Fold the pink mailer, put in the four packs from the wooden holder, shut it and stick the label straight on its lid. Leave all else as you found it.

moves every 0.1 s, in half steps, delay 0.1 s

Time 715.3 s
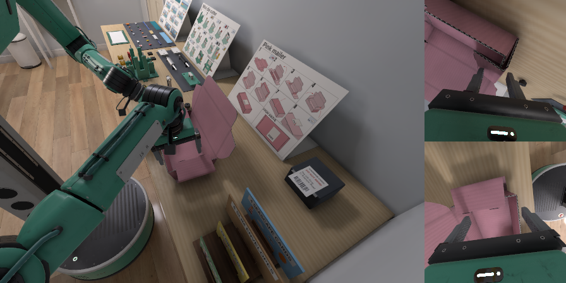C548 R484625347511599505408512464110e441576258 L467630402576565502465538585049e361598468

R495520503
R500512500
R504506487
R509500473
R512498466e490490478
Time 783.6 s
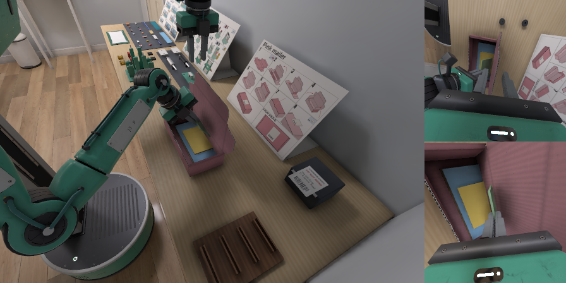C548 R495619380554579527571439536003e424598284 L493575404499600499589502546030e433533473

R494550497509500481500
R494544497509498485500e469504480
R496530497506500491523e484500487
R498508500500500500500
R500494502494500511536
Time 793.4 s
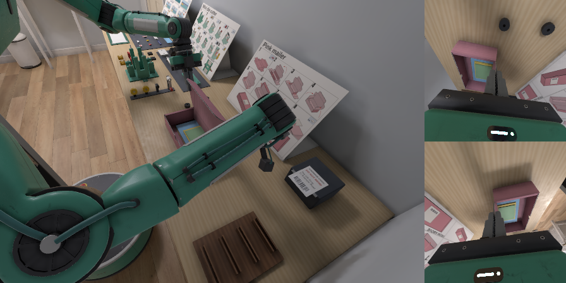C548 R523612350477588541411498454002e462563270 L485614421520589458587503548002e393573488

R487500504498550500500 L484502489502448500500
R478500500498566500500 L483502483502434500500
R469500501498576500500 L483502479502424500500
R469500503498582500500 L486504475502418500500
R470500509496584499500 L491504472502416500500
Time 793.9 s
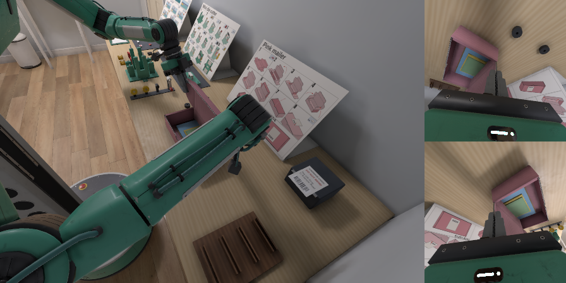C548 R520612350500589546400499502002e453566259 L482614418538589474553502585002e386580485

R471500513496584499500 L495502471502416502500
R473500518498582500500 L499502469502416502500
R476500520498582500500 L503502470502418500500
R480500523498576500500 L505502472502424500500
R482502521500566498500 L504502476502434500500
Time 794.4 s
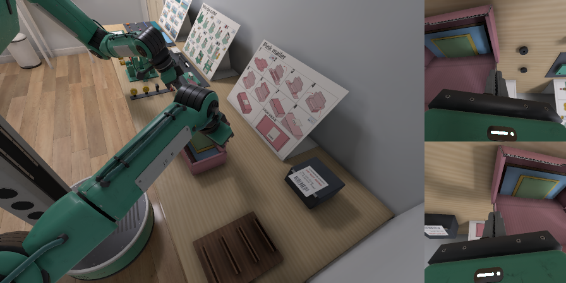C548 R514612353533589531431500573002e444574259 L481614411544589510476500597002e389592462

R481506513506542489500 L497508483506460489500e508512455
R479512502514516476500 L486514487512484476500e483512493
R473520493521502463500 L478522488521496463500e461516512
R469526491524500454500 L474530485526500454500e451516514
R469534491528500446500 L474536487530502446500e451516514
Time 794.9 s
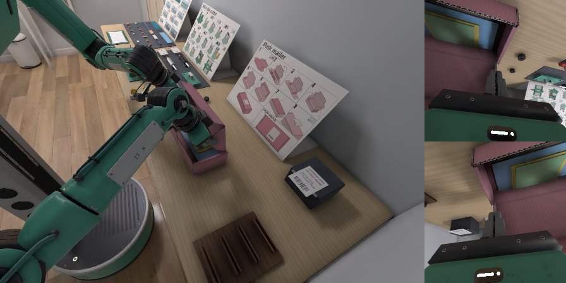C548 R510614354556578526459499591002e433583259 L480616407553579533445502584002e388596452

R473536493530498442500 L475538490532500445500e458514507
R476534496528498446500 L479538490529500448500e470512499
R478530496522498455500 L485532493526502456500
R484520499513498474500 L491520494517502474500
L494508497
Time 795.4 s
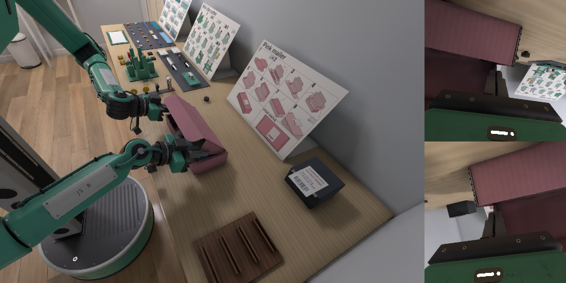C548 R505623351585533542458495590002e396595260 L474625404581534548448505585002e377599454

hold
R495502503 L500502498502500500500
hold
L500502498502500500522
hold
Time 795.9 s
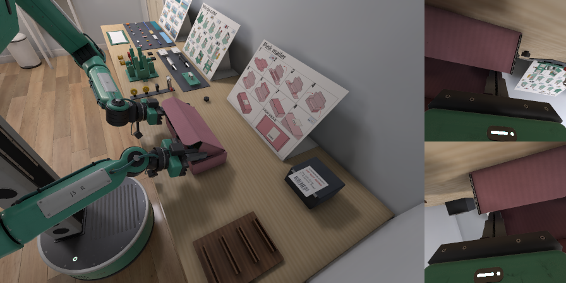C548 R504624351586529542457495590002e391596263 L474626404582530549448506585002e377600454

R495500503
hold
L494496501
L479490492
L463486481
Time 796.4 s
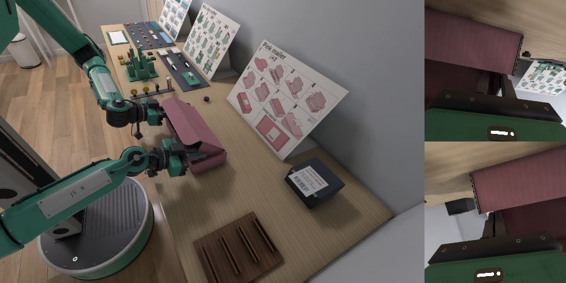C548 R504624351586529542457495590002e391596262 L474626403582530549448505585024e377600453

L451484479
L448480483501504504500e480502509
L452464496510524524500e487488551
L460450509519544544531e499472587
L473438524525556557500e518454605
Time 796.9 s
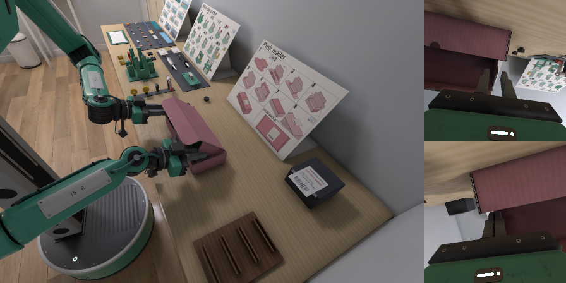C548 R504624351586529542457495590002e392596262 L462620399583535544454499589024e372600457

L491434529526558559500e544438599
L509434516526560559500e572432576
L523444494526560561500e596434543
L536464468528562562500e615438506
L544486447526562561500e623442473
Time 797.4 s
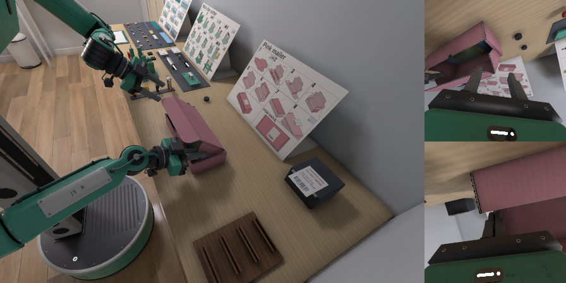C548 R504624352586529542457496590002e392596262 L462605403569571513516468593055e386585478

L547496439526560561500
L546500437526558559500
L545504439525554555500
L543512442520548548500
L536528447511528530500
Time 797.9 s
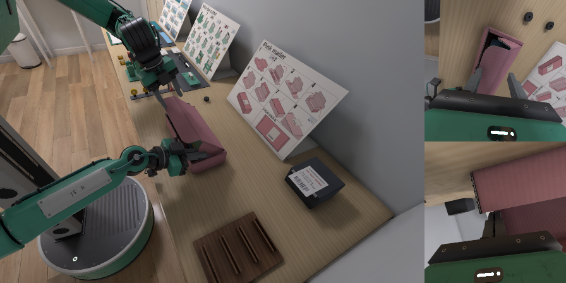C548 R504624352586529542457496590002e391596262 L474605387526596506577475559055e417570464

L526542456
L515542470
R496500501500500502522 L509532481
L504518490
R498498502 L500508498
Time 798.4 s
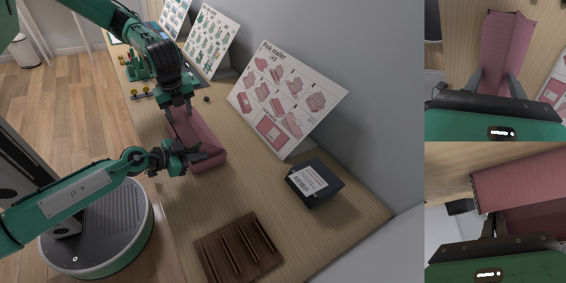C548 R503624351586530543457495590017e391596262 L481614377514599509587484547055e424568450

hold
R496496499
R481490493
R462486483
R452482473
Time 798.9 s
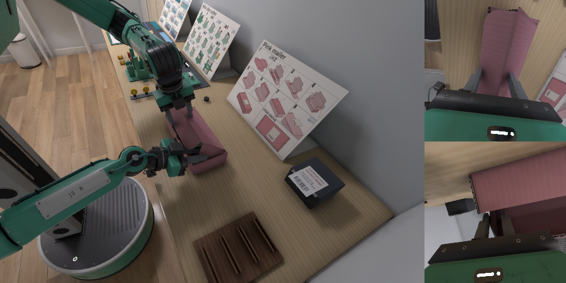C548 R502623351585530543457495590024e390596261 L481615376514599508587484547056e424568450

R454478463
R481480446
R514484431498498500500
R546486437487488502500
R563486454477476506500
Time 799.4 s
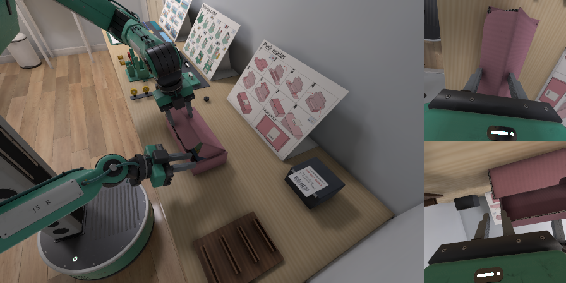C548 R496619338585530543456496590024e384588249 L481614376514599508587483547055e424568450

R565490479470470509500e660394419
R553494499468468509500e649400451
R543494510468466509500e637406473
R541494511468466511500e626410488
R540494513468468511500e613420504
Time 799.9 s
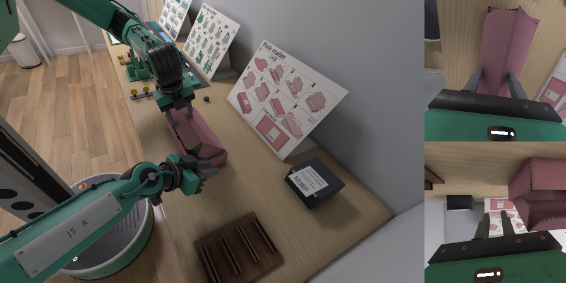C548 R511617334569548554434513574024e420563232 L482615376514599508587483547055e424568450

R538496517470470509500e599434515
R538496517470470509500e585448525
R539498523468468511536e579468538
R542502538461460512500e581488559
R546504551455452514500e589500581
